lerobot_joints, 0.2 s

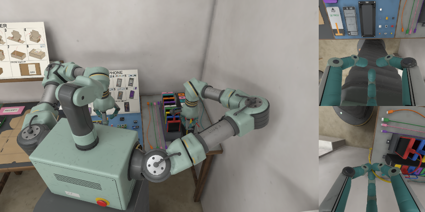R joints 122 55 -123 118 -104 91 -148, 422 -288 238, -1 0 -100, 100 -4 -1, 2, tips 0 -8 147, 8 4 146, -9 5 146. L joints 97 24 -69 135 -115 129 26, 303 83 310, 0 0 -100, 74 -67 0, 22, tips 0 19 133, 16 -10 133, -16 -9 133. Torso joints 422. Base. Camera -322 -294 1002, 74 15 -66, 22 -98 2
{"right_j1.pos": 122.0, "right_j2.pos": 54.6, "right_j3.pos": -123.1, "right_j4.pos": 118.4, "right_j5.pos": -103.6, "right_j6.pos": 91.0, "right_j7.pos": -147.7, "right_grip.pos": 1, "right_thumb_x.pos": 0.0, "right_thumb_y.pos": -8.4, "right_thumb_z.pos": 146.5, "right_index_x.pos": 7.6, "right_index_y.pos": 4.3, "right_index_z.pos": 146.3, "right_middle_x.pos": -8.7, "right_middle_y.pos": 4.7, "right_middle_z.pos": 146.0, "left_j1.pos": 96.7, "left_j2.pos": 24.2, "left_j3.pos": -68.6, "left_j4.pos": 134.5, "left_j5.pos": -114.7, "left_j6.pos": 128.7, "left_j7.pos": 25.7, "left_grip.pos": 15, "left_thumb_x.pos": 0.0, "left_thumb_y.pos": 19.1, "left_thumb_z.pos": 132.6, "left_index_x.pos": 16.3, "left_index_y.pos": -9.6, "left_index_z.pos": 132.6, "left_middle_x.pos": -16.1, "left_middle_y.pos": -9.4, "left_middle_z.pos": 132.9, "t1.pos": 422.1, "forward.pos": 0.0, "left.pos": 0.0, "turn_left.pos": 0.0}

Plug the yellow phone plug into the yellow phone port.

{"right_j1.pos": 122.0, "right_j2.pos": 52.0, "right_j3.pos": -121.5, "right_j4.pos": 115.5, "right_j5.pos": -101.9, "right_j6.pos": 92.1, "right_j7.pos": -143.2, "right_grip.pos": 0, "right_thumb_x.pos": 0.0, "right_thumb_y.pos": -8.4, "right_thumb_z.pos": 146.7, "right_index_x.pos": 6.1, "right_index_y.pos": 3.5, "right_index_z.pos": 145.5, "right_middle_x.pos": -7.2, "right_middle_y.pos": 4.0, "right_middle_z.pos": 145.3, "left_j1.pos": 96.7, "left_j2.pos": 24.1, "left_j3.pos": -68.6, "left_j4.pos": 134.6, "left_j5.pos": -114.7, "left_j6.pos": 128.7, "left_j7.pos": 25.8, "left_grip.pos": 15, "left_thumb_x.pos": 0.0, "left_thumb_y.pos": 19.1, "left_thumb_z.pos": 132.6, "left_index_x.pos": 16.4, "left_index_y.pos": -9.6, "left_index_z.pos": 132.5, "left_middle_x.pos": -16.2, "left_middle_y.pos": -9.4, "left_middle_z.pos": 132.8, "t1.pos": 422.1, "forward.pos": 0.1, "left.pos": 0.0, "turn_left.pos": 0.0}
